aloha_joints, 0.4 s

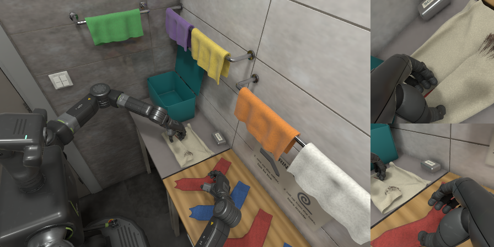R joints 69 41 -51 80 -77 59 -172, 589 -122 929, -24 64 -73, 89 45 11, 47, tips 15 16 124, 21 78 125, 4 78 125, -13 78 121, -28 80 109. L joints 98 43 -96 93 65 -67 57, 589 195 860, -11 0 -99, -99 0 11, 37, tips 15 -20 125, 21 -72 125, 4 -72 125, -12 -71 122, -28 -73 110. Torso joints 216. Base. Camera 310 -476 1755, 30 61 -73, 90 -44 0
[1.710, 0.743, -1.676, 1.630, 1.134, -1.161, 1.002, 0.38, 0.015, -0.020, 0.125, 0.021, -0.072, 0.125, 0.004, -0.072, 0.125, -0.012, -0.071, 0.122, -0.028, -0.073, 0.110, 1.205, 0.713, -0.884, 1.390, -1.347, 1.029, -3.002, 0.49, 0.015, 0.016, 0.124, 0.021, 0.078, 0.125, 0.004, 0.078, 0.125, -0.013, 0.078, 0.121, -0.028, 0.080, 0.109, 0.216, 0.000, 0.000, 0.000]

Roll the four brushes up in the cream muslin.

[1.708, 0.722, -1.670, 1.581, 1.171, -1.167, 0.964, 0.24, 0.016, -0.032, 0.122, 0.021, -0.065, 0.124, 0.004, -0.069, 0.124, -0.012, -0.066, 0.122, -0.027, -0.067, 0.110, 1.205, 0.713, -0.884, 1.390, -1.347, 1.029, -3.002, 0.49, 0.015, 0.016, 0.124, 0.021, 0.078, 0.125, 0.004, 0.077, 0.125, -0.013, 0.078, 0.121, -0.027, 0.080, 0.109, 0.216, 0.000, 0.000, 0.000]
